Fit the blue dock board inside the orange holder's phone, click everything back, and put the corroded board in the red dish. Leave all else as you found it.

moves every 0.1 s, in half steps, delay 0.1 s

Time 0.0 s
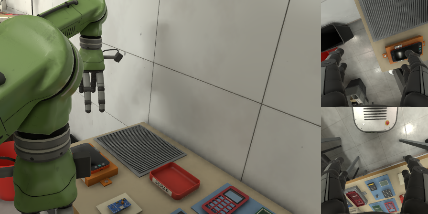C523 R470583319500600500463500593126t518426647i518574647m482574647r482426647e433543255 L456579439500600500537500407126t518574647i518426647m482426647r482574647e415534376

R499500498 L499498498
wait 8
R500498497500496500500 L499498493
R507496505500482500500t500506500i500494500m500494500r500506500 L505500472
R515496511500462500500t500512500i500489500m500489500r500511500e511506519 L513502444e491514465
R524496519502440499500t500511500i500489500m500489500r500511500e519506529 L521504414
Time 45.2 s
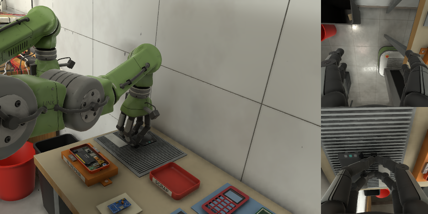C523 R489608435492600502426496433000t518494645i518508647m482505645r482495645e464548362 L420594455500600500568500426126t518574647i518426647m482426647r482574647e381550390

Rt500507497i500486493m500489495r500511495
Rt500506497i500488494m500491496r500509496
Rt500506497i500489495m500492496r500508496
Rt500503498i500493496m500495497r500505497
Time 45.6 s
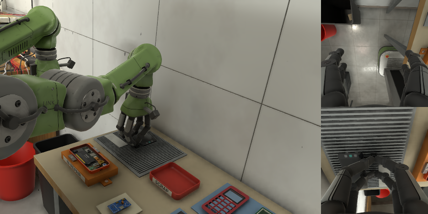C523 R489608435492600502426496433000t518494646i518507646m482506645r482494646e464548362 L420594455500600500568500426126t518574647i518426647m482426647r482574647e381550390

R501496496t500499500i500500499m500501500r500499500
Rt500496500i500504500m500505501r500495501
R499496498t500496501i500505501m500505501r500495501
hold
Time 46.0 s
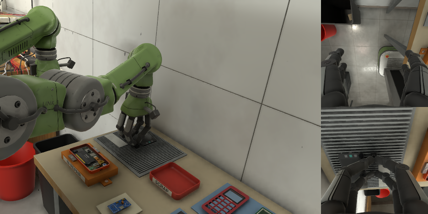C523 R489608435492600503426496433000t518492646i518508646m482508646r482492646e464548362 L420594455500600500568500426126t518574647i518426647m482426647r482574647e381550390

R499498498
hold
hold
R494474489502496499500
R487452475502488499500
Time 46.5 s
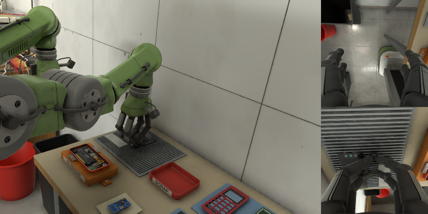C523 R489607435492600502426496433006t518489647i518511647m482511646r482489646e464548362 L420594455500600500568500426126t518574647i518426647m482426647r482574647e381550390

R466454440503468503500
R444472401505448507500t500501500i500498500m500498500r500502500
R432482378505436509500t500504498i500495498m500496498r500504498
R432484373505432509500t500501500i500498500m500499500r500501500
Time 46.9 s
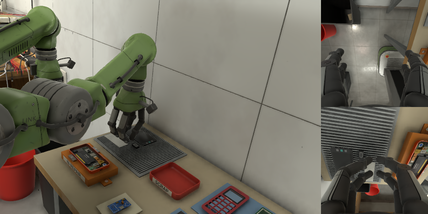C523 R484600427491600503437497422006t518489647i518511647m482511646r482489647e459551351 L420594455500600500568500426126t518574647i518426647m482426647r482574647e381550390

R443488393503442508500
R457490420500456506500m500501501r500499501
R476494455499474504500
R490498482
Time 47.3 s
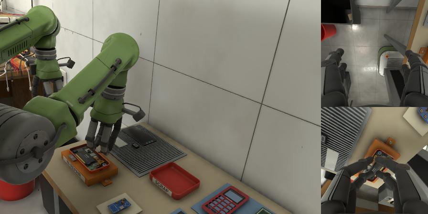C523 R471597402485599503478499402003t518490647i518509647m482510646r482490646e451553331 L420594454500600500568500426126t518574647i518426647m482426647r482574647e381549390

hold
hold
R499522496
R499540496
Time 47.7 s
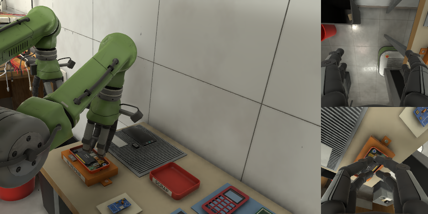C523 R469597400484599501483499401003t518490647i518509647m482510646r482490647e451553330 L420594455500600500568500426126t518574647i518426647m482426647r482574647e381550390

R499536496
R500516500
R500508500500500500500
R499504498
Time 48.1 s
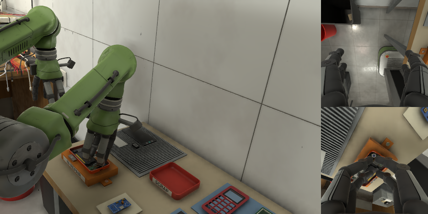C523 R469603400484599501483498401003t518490647i518509647m482510646r482490647e451556329 L420594455500600500568500426126t518574647i518426647m482426647r482574647e381550390

R499504496
R499504498t501502500i500497500m500498500r500503500
Rt500505500i500496500m500496500r500505500
Rm500495500
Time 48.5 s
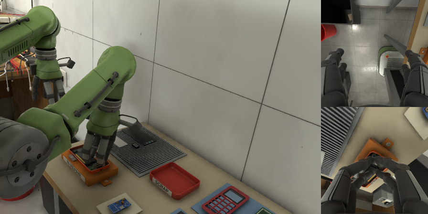C523 R469604400484599501483498401000t518492646i518508646m482510646r482490647e451557329 L420594454500600500568500426126t518574647i518426647m482426647r482574647e381550390

Rt500501500i500499500m500498500r500502500
Rt500504498i500493497m500494497r500506497
Rt500508497i500487495m500489495r500512495
Rt500508497r500511495
Ri500488495
R499502498
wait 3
R501502497t500516491i500476486m500478488r500522487
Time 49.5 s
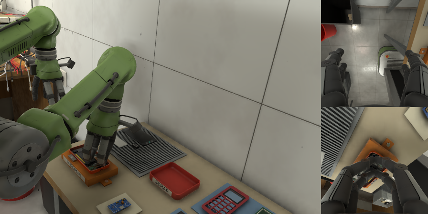C523 R469604400484599501483498401000t518496646i518506647m482505646r482495646e451557329 L420594454500600500568500426126t518574647i518426647m482426647r482574647e381550390

Rt501527482i500461471m500463473r500537472
Rt501535473i500452456m500454459r500546458
Rm500454459r500546458
Rt500535473
Ri500452456m500455459
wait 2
R502498499
R502494499
R501492497
R501490497
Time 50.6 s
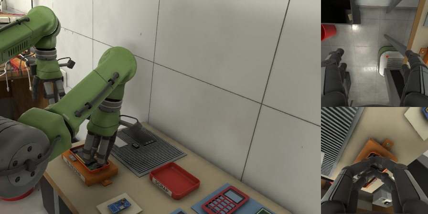C523 R470603400483599501483498401000t518496646i518506647m482504645r482496645e451557329 L420594455500600500568500426126t518574647i518426647m482426647r482574647e381550390

R501492497
R499492498
R499490498
R499488498
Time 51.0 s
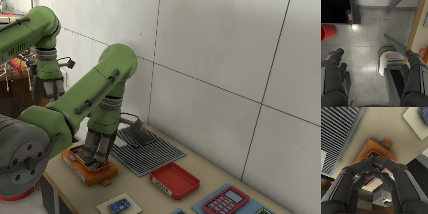C523 R470602400483599501483498401000t518496646i518506647m482504645r482496645e451556329 L420594454500600500568500426126t518574647i518426647m482426647r482574647e381550390

R499484498
R497482499
R499480498
R499482498
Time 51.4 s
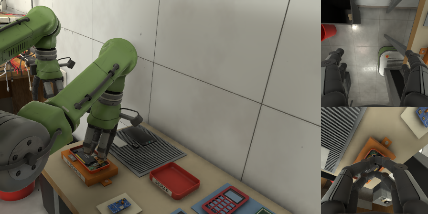C523 R470599400484599501483498401000t518496646i518506647m482504645r482496645e451554330 L420594455500600500568500426126t518574647i518426647m482426647r482574647e381550390

R499488498
hold
hold
R508502516
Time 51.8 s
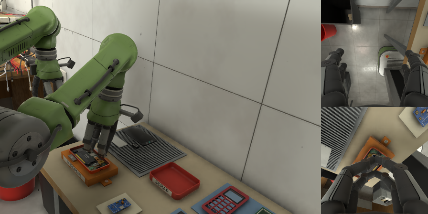C523 R470597400484599501483498401000t518496646i518506647m482504645r482496645e451553330 L420594455500600500568500426126t518574647i518426647m482426647r482574647e381550390

R518506538501500502500
R526510563
R534514579501500502500e532482574 Le500502500
R537518587
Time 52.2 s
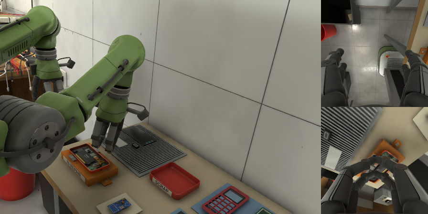C523 R474599409482598500483497401000t518496646i518506647m482504645r482496645e454552337 L420594454500600500568500426126t518574647i518426647m482426647r482574647e381550390

R534522579503500501500
R522530550
R511536519504502501500
R503528501
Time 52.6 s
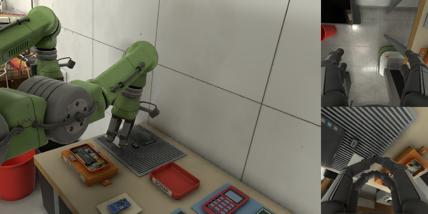C523 R480605423481598500484497401000t518496646i518506647m482504645r482496645e461549352 L420594455500600500567500426126t518574647i518426647m482426647r482574647e381550390

R501514497
R499504498
R499502498
hold
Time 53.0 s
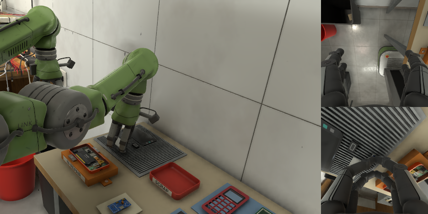C523 R480608423481598502483498401000t518496646i518506647m482504645r482496645e461551352 L420594454500600500568500426126t518574647i518426647m482426647r482574647e381550390

Rt501534473m500455460r500545459
Rt501527481i500460469m500464472r500537472
Rt501509494i500483490m500485492r500515492
Rt500496500i500501499m500503500r500497500
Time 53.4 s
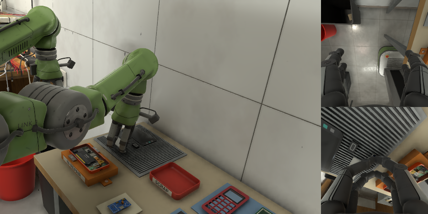C523 R480608423481598502483498401000t518496646i518506647m482505645r482495645e461551352 L420594455500600500568500426126t518574647i518426647m482426647r482574647e381550390

Rt500494501i500504500m500505501r500495501
Rt500496501
hold
hold
hold
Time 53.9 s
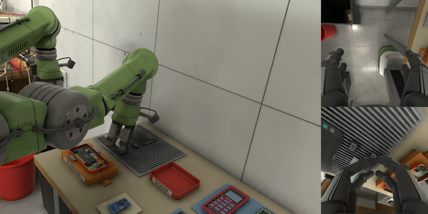C523 R480608423481598502483498401003t518490647i518510647m482510646r482491646e461551352 L420594455500600500568500426126t518574647i518426647m482426647r482574647e381550390

hold
R499496498
R499492498
R499484498
R499478498
R499472498
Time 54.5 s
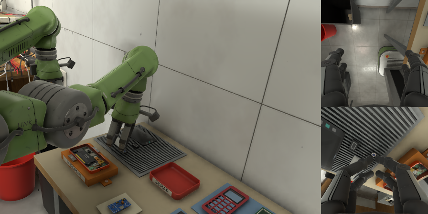C523 R480606424481598502483498402003t518490647i518510647m482510646r482491646e461551352 L420594455500600500568500426126t518574647i518426647m482426647r482574647e381550390

R499470498
R501480497
hold
hold
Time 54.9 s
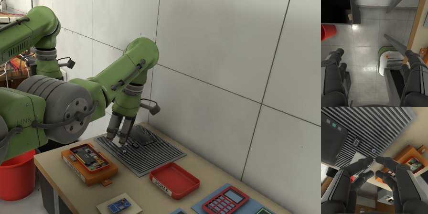C523 R480601423481598502483498401003t518490647i518510647m482510646r482491646e461548352 L420594455500600500568500426126t518574647i518426647m482426647r482574647e381550390

hold
Rt500499500m500501500r500499500
Rt500491503i500509503m500510503r500490503
Rt500470506i500530506m500530506r500470506
Rt500452503i500551503m500550503r500450503
Rt500451498i500553497m500553497r500447497
